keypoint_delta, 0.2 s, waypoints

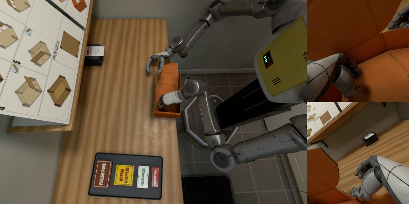R 22 761 475, -22 41 -89, -95 10 29, 35, tips 14 26 134, 25 77 135, 6 77 135, -11 78 131. L 101 796 287, 0 100 1, 99 0 17, 29, tips 15 -28 134, 25 -72 135, 6 -73 135, -11 -74 131. Base. Camera 814, 3 94 34, 100 -3 0

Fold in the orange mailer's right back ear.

R501506492525485494511487486t499496500i500501500m500501500r500501500 L501513500495499497504499499t500497500i500501500m500500500 B500500500
